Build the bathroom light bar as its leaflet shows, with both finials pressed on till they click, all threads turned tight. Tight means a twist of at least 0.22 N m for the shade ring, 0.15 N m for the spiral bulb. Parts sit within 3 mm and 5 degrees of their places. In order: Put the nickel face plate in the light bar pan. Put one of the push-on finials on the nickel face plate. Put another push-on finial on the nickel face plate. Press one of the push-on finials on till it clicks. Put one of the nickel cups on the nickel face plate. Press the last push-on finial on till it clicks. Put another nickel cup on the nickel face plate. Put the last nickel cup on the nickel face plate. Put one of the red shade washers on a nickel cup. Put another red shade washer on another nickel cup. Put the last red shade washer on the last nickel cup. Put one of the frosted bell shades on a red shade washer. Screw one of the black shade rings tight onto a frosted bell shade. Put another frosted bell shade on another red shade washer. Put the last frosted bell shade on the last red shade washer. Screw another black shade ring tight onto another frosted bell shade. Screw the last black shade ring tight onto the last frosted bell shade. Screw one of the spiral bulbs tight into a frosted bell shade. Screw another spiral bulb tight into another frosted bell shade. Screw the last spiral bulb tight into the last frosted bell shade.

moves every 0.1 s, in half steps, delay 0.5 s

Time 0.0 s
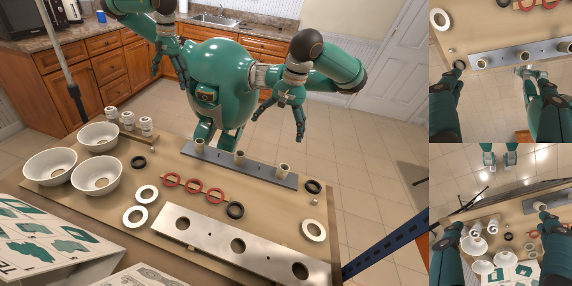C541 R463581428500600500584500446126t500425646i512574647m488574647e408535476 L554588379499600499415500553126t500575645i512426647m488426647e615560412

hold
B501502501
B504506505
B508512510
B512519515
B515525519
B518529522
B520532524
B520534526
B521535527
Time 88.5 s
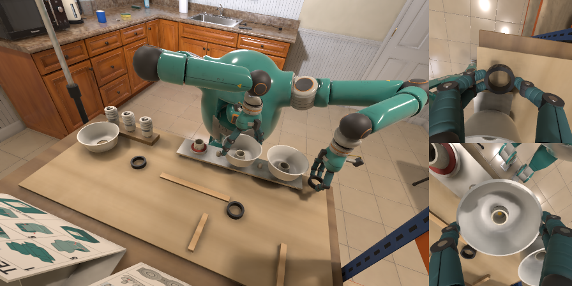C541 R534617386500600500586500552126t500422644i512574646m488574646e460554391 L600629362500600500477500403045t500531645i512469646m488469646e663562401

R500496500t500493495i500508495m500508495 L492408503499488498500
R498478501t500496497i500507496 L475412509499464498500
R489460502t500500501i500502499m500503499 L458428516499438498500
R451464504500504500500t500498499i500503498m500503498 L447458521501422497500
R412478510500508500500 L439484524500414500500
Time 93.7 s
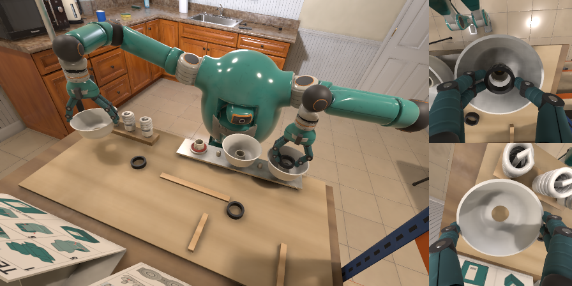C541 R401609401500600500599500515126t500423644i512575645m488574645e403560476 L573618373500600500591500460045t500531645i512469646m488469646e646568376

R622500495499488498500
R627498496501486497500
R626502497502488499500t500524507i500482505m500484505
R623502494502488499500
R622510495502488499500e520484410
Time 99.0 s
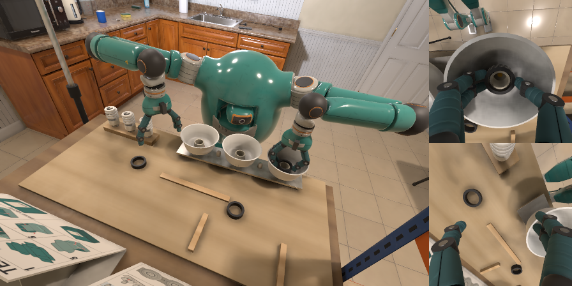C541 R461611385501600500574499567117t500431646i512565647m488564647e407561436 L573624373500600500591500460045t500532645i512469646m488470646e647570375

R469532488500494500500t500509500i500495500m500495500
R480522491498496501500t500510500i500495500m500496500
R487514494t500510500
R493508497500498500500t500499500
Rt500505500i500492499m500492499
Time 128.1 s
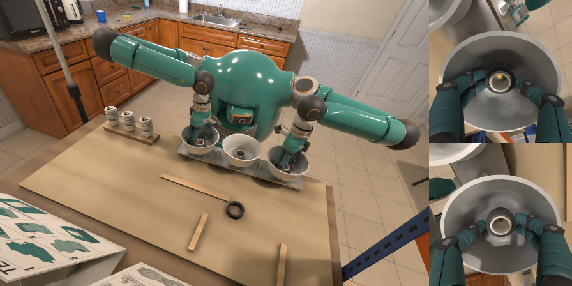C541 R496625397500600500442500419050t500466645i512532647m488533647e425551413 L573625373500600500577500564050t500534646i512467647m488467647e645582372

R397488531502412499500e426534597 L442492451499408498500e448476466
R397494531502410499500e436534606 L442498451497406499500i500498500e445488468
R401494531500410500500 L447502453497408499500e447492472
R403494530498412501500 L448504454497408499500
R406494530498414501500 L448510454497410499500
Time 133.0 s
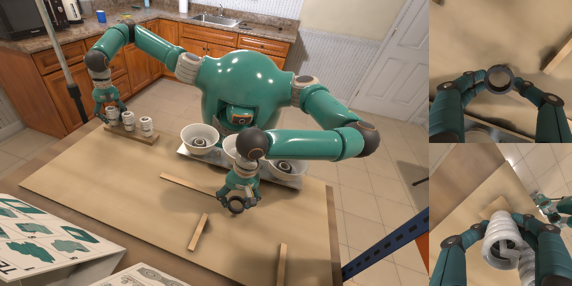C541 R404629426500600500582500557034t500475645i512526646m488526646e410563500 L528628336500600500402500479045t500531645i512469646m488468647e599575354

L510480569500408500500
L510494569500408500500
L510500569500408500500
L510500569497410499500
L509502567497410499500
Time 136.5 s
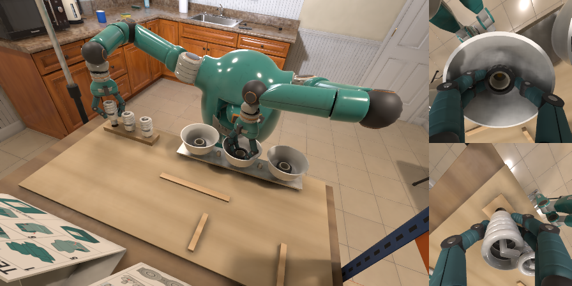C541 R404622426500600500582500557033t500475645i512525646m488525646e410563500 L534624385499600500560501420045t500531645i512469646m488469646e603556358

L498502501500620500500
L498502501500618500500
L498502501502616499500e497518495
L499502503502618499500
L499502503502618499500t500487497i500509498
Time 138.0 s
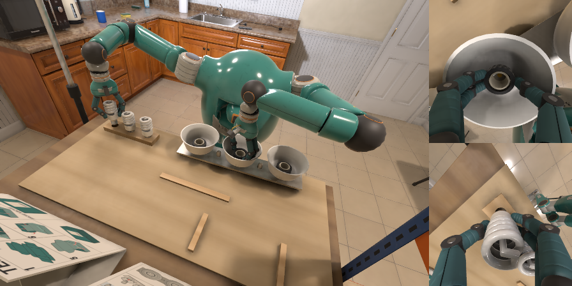C541 R404622426500600500582500557033t500475645i512525646m488525646e410563500 L533624385500600500443500582046t500531645i512469646m488468646e601571354

L499500498503618501500
L499500498502616499500e497512499
L499500498502616499500e501488502
L497500499502614499500t500490498i500506499m500507499e503486501
L497500499502592499500t500496499i500502500m500502500
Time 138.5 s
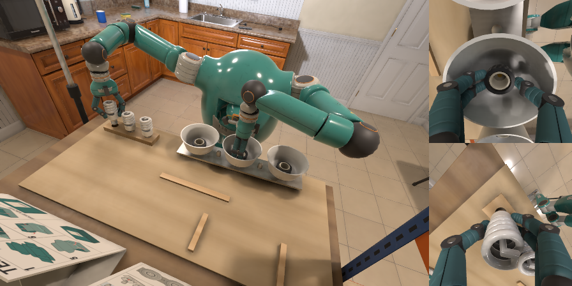C541 R404622426500600500582500557033t500475645i512525646m488525646e410563500 L534624385500600500548500588046t500532645i512469646m488468646e599576354

L497500499502564499500t500501500i500499500m500499500
L498500501502512499500t500501500i500497500m500497500
L500500500500460500500t500502500i500496500m500496500
L500500500498418501500t500502500m500496500e504480502
L500500500497394499500
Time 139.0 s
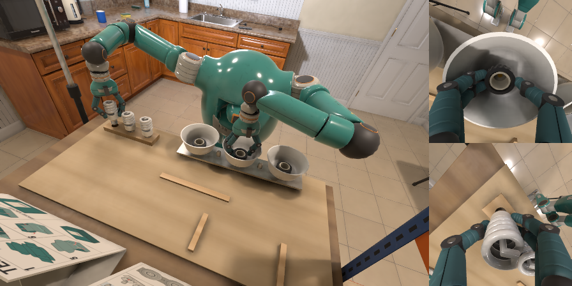C541 R404622426500600500582500557033t500475645i512525646m488525646e410563500 L534624385500600500600500501046t500533646i512469646m488469646e600577354

L499500503497386499500m500499500
L500502500498380501500i500499500
L500500500498380501500e508480502
L500500500498380501500
L500500500498382501500
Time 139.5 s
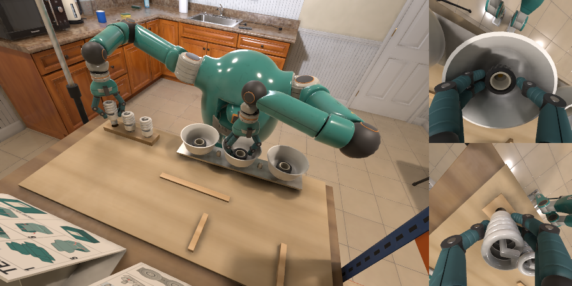C541 R404622426500600500582500557033t500475645i512525646m488525646e410563500 L534624385500600500593500535054t500536646i512466646m488465646e600575354

L498500501498382501500
L500500500498382501500i500499500m500499500e503474505
L500500500498382501500
L499500498497380499500
L499500498497380499500
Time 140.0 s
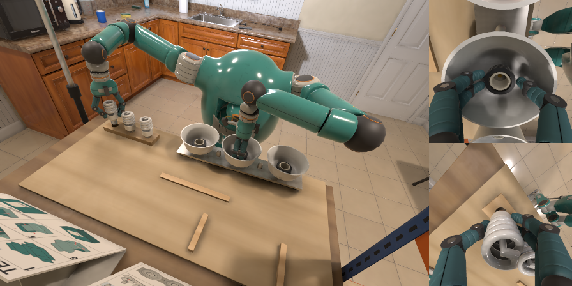C541 R404622426500600500582500557033t500475645i512525646m488525646e410563500 L534624385500600500520500598055t500536646i512465646m488465646e600572354

L499500498498380501500
L502500499498382501500e506478506
L502500499498382501500
L500500500497380499500
L500500500497380499500
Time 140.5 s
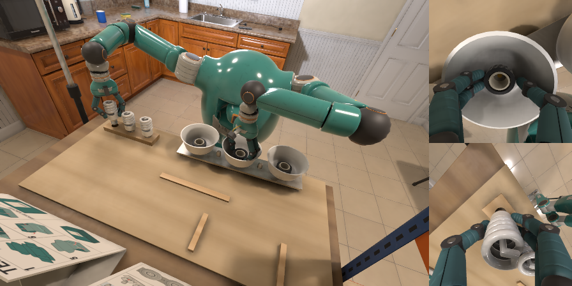C541 R404622426500600500582500557033t500475645i512525646m488525646e410563500 L533624385500600500421500561055t500536646i512464646m488464646e601566355

L502500499498382501500e503478508
L502500499498380501500
L502500499497380499500
L502500499497380499500e499478506
L502500499497382499500
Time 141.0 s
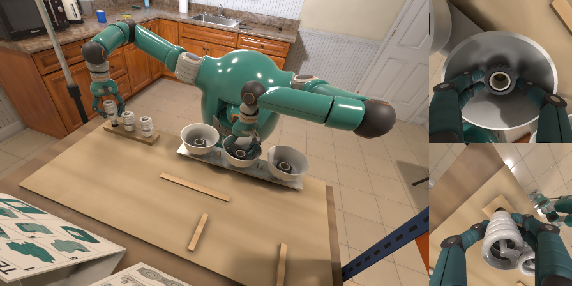C541 R404622426500600500582500557033t500475645i512525646m488525646e410563500 L533624385500600500410500456055t500536646i512464646m488464646e601561356

L500500500497382502500
L500500500497386502500t500495500i500504501m500504501e504474510
L501498502498406501500m500505501
L501498502500432500500i500505500m500505500
L500500500500462500500t500498499i500502499m500501499
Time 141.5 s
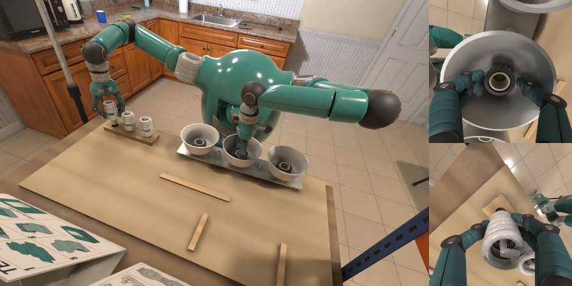C541 R404622426500600500582500557033t500475645i512525646m488525646e410563500 L534624385500600500500500400055t500536646i512464646m488464646e602556358

Lt500490497i500506498m500506498
Lt500482495i500512497m500512497
Lt500480494i500514497m500514497
L500498500500504500500t500479494i500516497m500516497
L500498500500524500500t500480495m500515497
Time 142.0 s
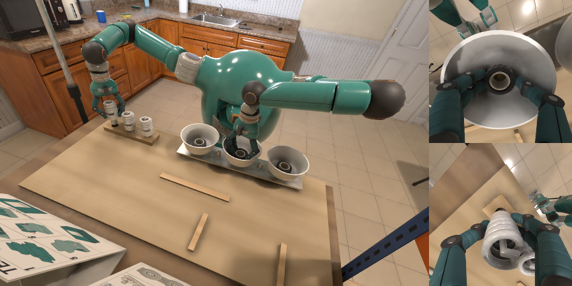C541 R404622426500600500582500557033t500475645i512525646m488525646e410563500 L534624385500600500575500434049t500533646i512467647m488468647e602550360

L500498500502552499500t500482495i500515497m500514497
L500498500502582499500t500483495i500514497m500513497
L500500500502606499500t500485496i500513498m500512498e497514495
L498500501502618499500t500486497i500512498m500511498
L498498501502618499500
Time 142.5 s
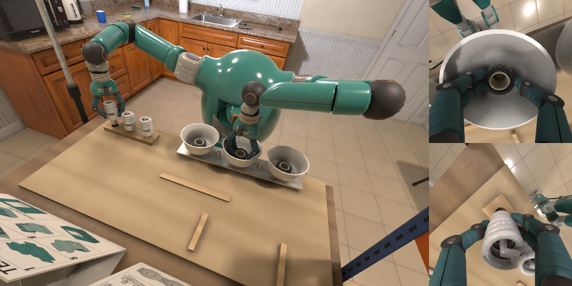C541 R404622426500600500582500557033t500475645i512525646m488525646e410563500 L534624385500600500574500433045t500531645i512468646m488469646e602550360

L501500502503618501500t500487497i500511498m500510498
L501500502503620501500i500510498m500509498e500518496
L501500502502620499500t500488497
L501500502502620499500i500509498
L501500502503618498500m500508498
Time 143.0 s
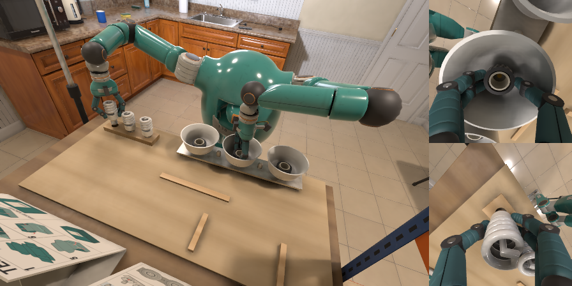C541 R404622426500600500582500557033t500475645i512525646m488525646e410563500 L533624385500600500485500401046t500531645i512468647m488469646e602556358

L500500500503620498500e497518495
L500500500503618498500
L501500502502620499500
L501500502502620499500t500487497i500510498m500510498e495518496
L500500500502618499500
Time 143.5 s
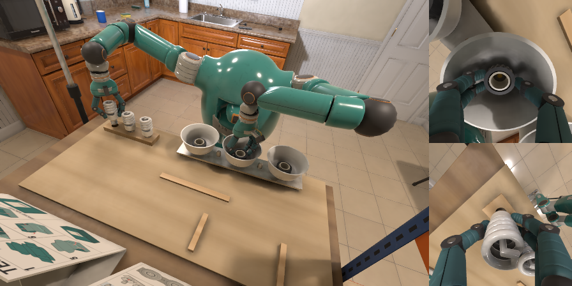C541 R404622426500600500582500557033t500475645i512525646m488525646e410562500 L533625385500600500408499460046t500531645i512468647m488469646e602561357

L500498500502620499500
L502498499502620499500e496516498
L500500500502618499500
L500500500502618499500
L499498498502620499500e496514498
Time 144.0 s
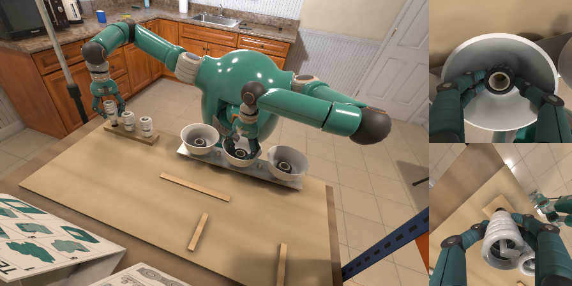C541 R404622426500600500582500557033t500475645i512525646m488525646e410563500 L533625385500600500430500572046t500531645i512468647m488468646e601567355

L499498498502620499500
L499500498502620499500
L497500499502618499500e496514498
L497498499502618499500t500488497m500508498
L497498499503614501500t500491498i500507499m500506499
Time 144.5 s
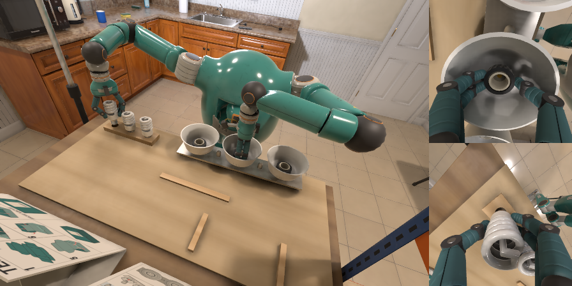C541 R404622426500600500582500557033t500475645i512525646m488525646e410563500 L534625385500600500523500597046t500531645i512468647m488469646e601572354

L498500501503594501500t500497500i500502500m500502500
L498498501500564500500t500501500i500499500m500499500
L498498501500512500500t500501500i500498500m500498500
L498500501500462500500t500502500i500496500m500496500e500488500
L500500500500420500500t500502500m500496500
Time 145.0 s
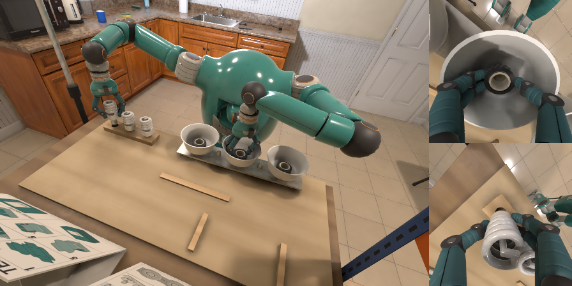C541 R404622426500600500582500557033t500475645i512525646m488525646e410562500 L534625385500600500599500513046t500532645i512468647m488469646e600577354

L501500502498394501500
L498500501497384499500
L498500501497380499500e501478502
L500500500498380501500
L500500500498382501500
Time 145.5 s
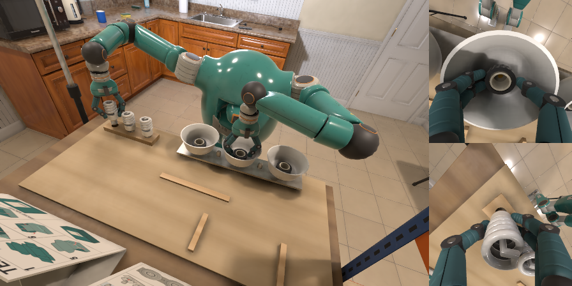C541 R404622426500600500582500557033t500475645i512525646m488525646e410563500 L534625385500600500600500507052t500535646i512466647m488467647e600578354

L500502500498380501500
L500500500498380501500t500501500e503476505
L500500500497382499500
L500500500497380499500
L499500498498380501500
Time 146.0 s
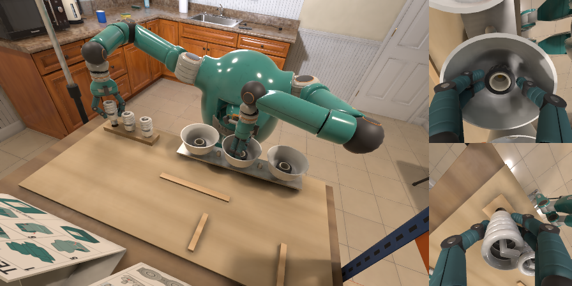C541 R404622426500600500582500557033t500475645i512525646m488525646e410563500 L534625385500600500540500592055t500536646i512464647m488464647e600573354

L499500498497380502500e503476505
L500500500497380499500
L500500500498380501500
L499500498498380501500
L502500499498382501500
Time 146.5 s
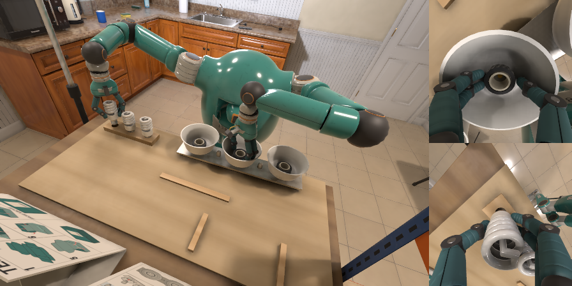C541 R404622426500600500582500557033t500475645i512525646m488525646e410563500 L533625385500600500435500576056t500537646i512464647m488464647e601568355

L502500499497382499500e501476506
L502500499497380499500
L500498500497380499500
L502500499498380501500
L502500499497382502500e503476508
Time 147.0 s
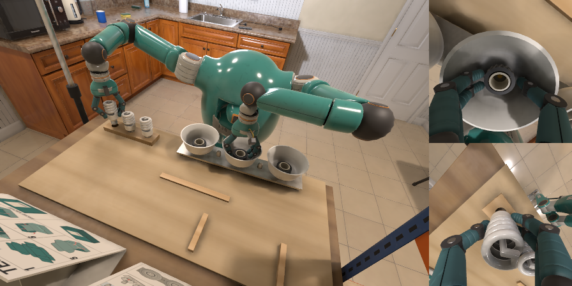C541 R404622426500600500582500557033t500475645i512525646m488525646e410563500 L533625385500600500403500475056t500537646i512464647m488464647e601563356

L502500499497380499500
L500500500497380499500
L501502502498384501500t500495500i500504500m500504500e503478508
L501500502498408501500i500505500m500505500
L502498499498432501500t500495500i500505500m500505500
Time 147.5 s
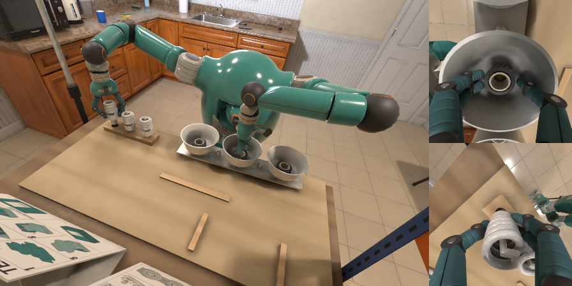C541 R404622426500600500582500557033t500475645i512525646m488525646e410563500 L534625385500600500480500402056t500537646i512464647m488464647e602558358

L500500500500464500500t500496499i500503499
L499500498500488500500t500489497i500508498m500509498
Lt500482495i500514497m500515497
Lm500514497
L500498500500504500500i500514497m500515497
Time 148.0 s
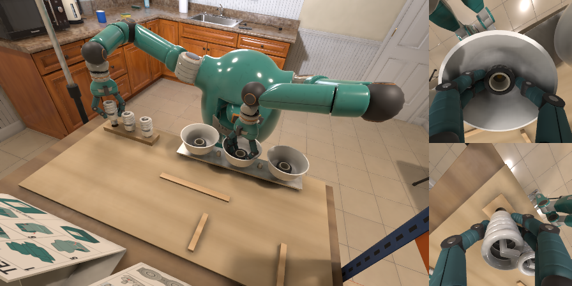C541 R404622426500600500582500557033t500475645i512525646m488525646e410562500 L534625385500600500570500429049t500533646i512467647m488467647e602552360

Rt500519494i500484495 L500498500500524500500t500485496i500513497m500513497
L500498500500552500500t500486497i500511498m500512498
L500498500502584499500t500487497m500511498
L499500498502606499500t500488497i500510498m500510498e499516494
Rt500518494i500485495m500485496 L499500498502616499500t500489497i500509498
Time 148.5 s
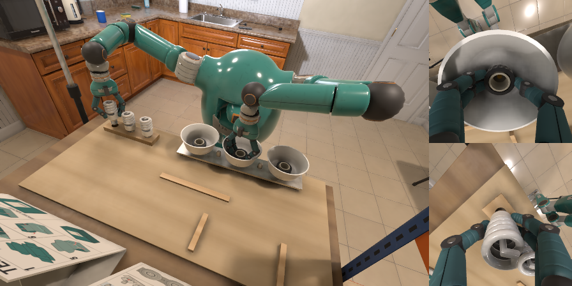C541 R404622426500600500582500557033t500475645i512525646m488525646e410562500 L534625385500600500577500437045t500531645i512469646m488468646e602551360

L498498501502618499500m500509498
L498498501502620499500t500490498e499516494
Rt500517494m500486496 L498500501503620501500
Ri500486495 L498498501504620500500t500488497m500510498
Ri500486496 L498498501503620498500e499518494
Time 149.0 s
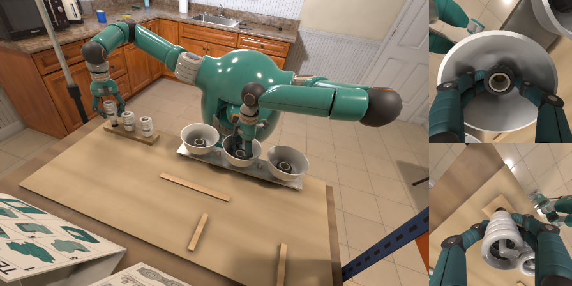C541 R404622426500600500582500557033t500475645i512525646m488525646e410562500 L534625385500600500520500402046t500531645i512469646m488468647e602554359

L499500503502620499500
L499498503502620499500
L501498502503618498500
L501500502503618498500e498514497
L501498502502620499500
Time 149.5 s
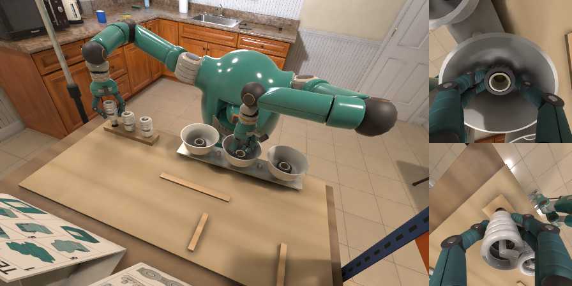C541 R404622426500600500582500557033t500475645i512525646m488525646e410563501 L533625385500600500414500449046t500531645i512469646m488468647e601561357

L501498502502620499500
L501498502502620499500
L501498502501618497500e495512496
L501498502501618497500
L501498502502620499500
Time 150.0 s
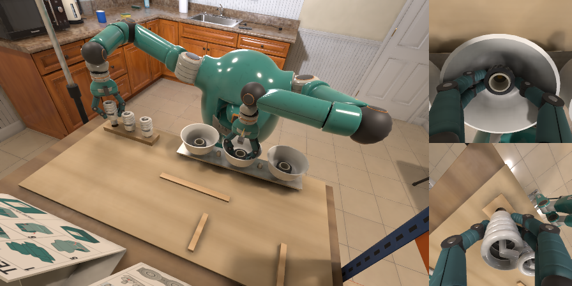C541 R404622426500600500582500557033t500475645i512525646m488525646e410562500 L533625385500600500410500544046t500531645i512469646m488468647e601565355

L502498499502620499500e499516498
L502498499502620499500
L500498500502620499500
L500498500502618499500e496514498
L499498498502620499500
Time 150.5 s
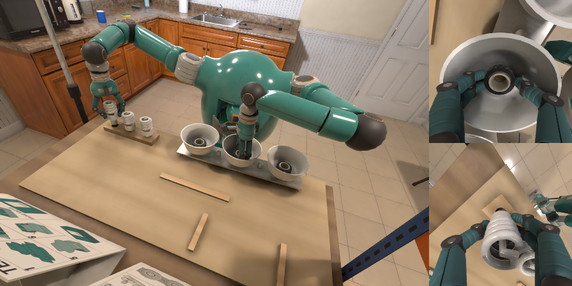C541 R404622426500600500582500557033t500475645i512525646m488525646e410563500 L534625385500600500501500600046t500531645i512469646m488468647e600570354

L499498498502616499500t500492498i500507499m500507498
L499498498502596499500t500497500i500502500m500502500e497508499
L500498500502564499500t500501500i500499500m500499500
L500498500500512500500t500501500i500498500m500497500
L500500500500464500500t500502500i500496500m500496500
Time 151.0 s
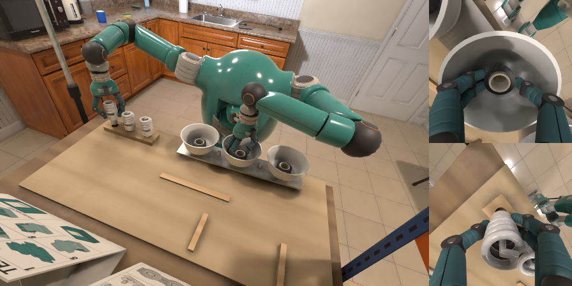C541 R404622426500600500582500557033t500475645i512525646m488525646e410563500 L534626385500600500590500544046t500531645i512469646m488468647e600576354

L500500500498424501500t500502500
L499500503498398501500m500497500
L499500503498388501500m500497500e499482503
L500500500497388499500t500501500m500499500
L500500500498386501500
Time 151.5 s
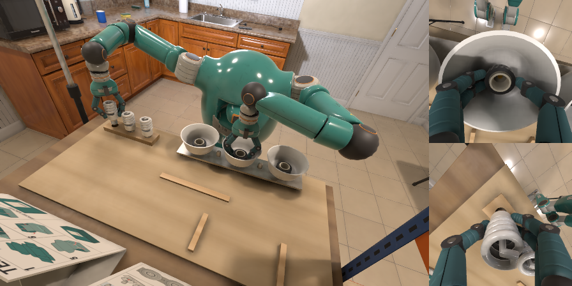C541 R404622426500600500582500557033t500475645i512525646m488525646e410563500 L534625385500600500600500499051t500534646i512467646m488466647e600578353

L500500500498386501500e504480502
L500500500498386501500
L498500501498386501500
L500500500498386501500
L499500498498388501500t500501500e500482504
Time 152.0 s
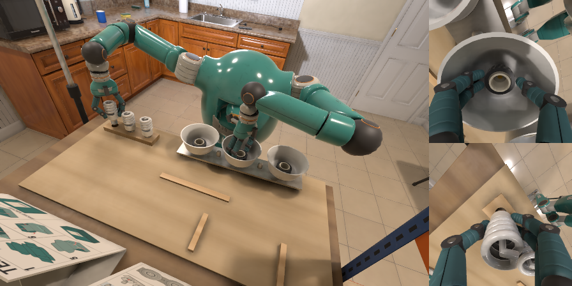C541 R404622426500600500582500557033t500475645i512525646m488525646e410563500 L534625385500600500554500584055t500536646i512465646m488464647e600574354

L499500498498386501500
L500500500498386501500e499480506
L500502500498386501500
L501500497497390499500t500496500i500504500m500504500
L501500497497410499500t500495500i500505500m500505500e502482503
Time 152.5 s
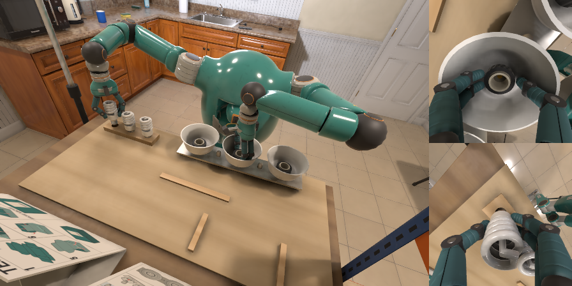C541 R404622426500600500582500557033t500475645i512525646m488525646e410563500 L534625385500600500463500593055t500536646i512465646m488464647e601570354

L500500500498436501500m500505500
L500500500500466500500t500493498i500505499m500505499
L500500500500488500500t500485496i500511498m500510498
Lt500479494i500515496m500514496
Lt500481495m500513497
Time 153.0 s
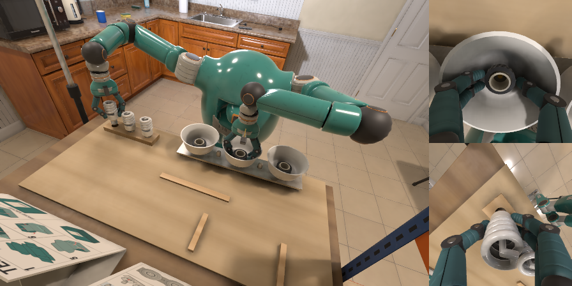C541 R404622426500600500582500557033t500475645i512525646m488525646e410563500 L533625385500600500401500515051t500535646i512466647m488466647e601565355

L500500500500504500500t500480495i500516497m500515497
L500500500500524500500t500479494i500517497
L501500502502550499500
L501500502502580499500i500517496m500515496
L501500502503604501500e499514498
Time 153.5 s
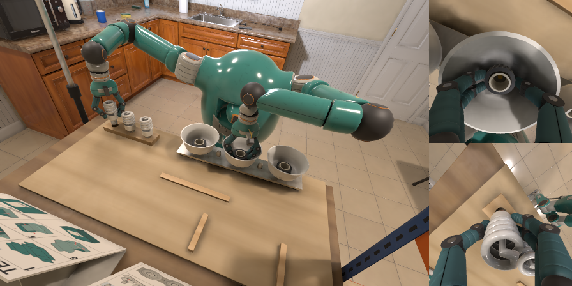C541 R404622426500600500582500557033t500475645i512525646m488525646e410563500 L533626385500600500400500493045t500531645i512469646m488469646e601564356

L501500502503614501500
L501500502502616499500
L501500502502618499500e498516497
L501500502503616498500
L501500502503616498500
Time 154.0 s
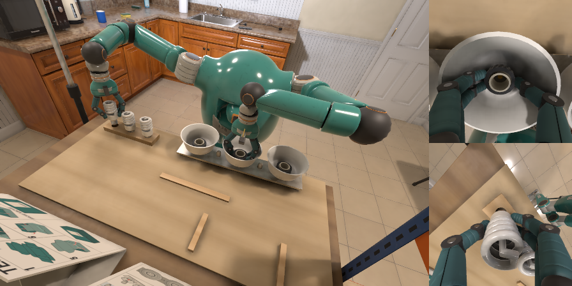C541 R404622426500600500582500557033t500475645i512525646m488525646e410563500 L533626385500600500408500538045t500531645i512469647m488470646e601566355

L501500502503616501500e497516499
L500500500503616501500
L500500500503612498500
L500500500503592498500
L500498500502568499500e502504499
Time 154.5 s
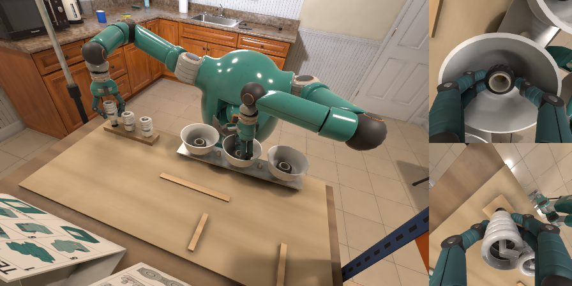C541 R404622426500600500582500557033t500475645i512525646m488525646e410563500 L534626385501600500490500599045t500531645i512469646m488470646e600570354

L500498500502542499500
L500498500502522499500
L498498501502510499500
hold
hold
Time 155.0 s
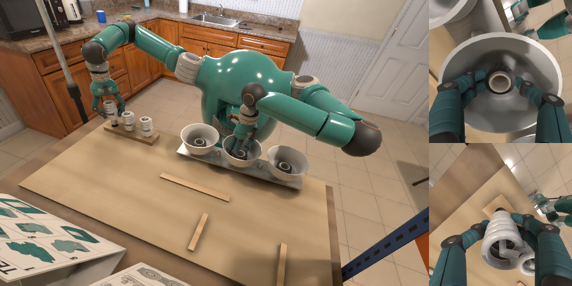C541 R404622426500600500582500557033t500475645i512525646m488525646e410563500 L534626385500600500576500565045t500532645i512469646m488470646e600575354

R498478501 Lt500489498i500508499m500507499
R500450500500498500500 Lt500501500i500501500m500501500
R506418499498496501500 Lt500501500i500498500m500499500
R516398495500492500500 L501494502t500502500i500497500m500497500
R538394488500480500500 L499478503t500503500i500496500m500496500
